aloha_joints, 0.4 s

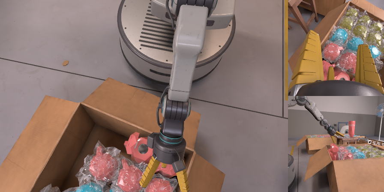R joints -6 65 77 -8 150, 748 67 392, 73 7 -68, 42 -83 36, 101. Torso joints 33. Camera 771 6 1114, -36 -7 -93, -22 98 1
[-0.097, 1.128, 1.337, -0.148, 2.622, 1.00, 0.033]

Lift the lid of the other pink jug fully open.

[-0.194, 1.050, 1.522, -0.246, 2.620, 1.00, 0.033]
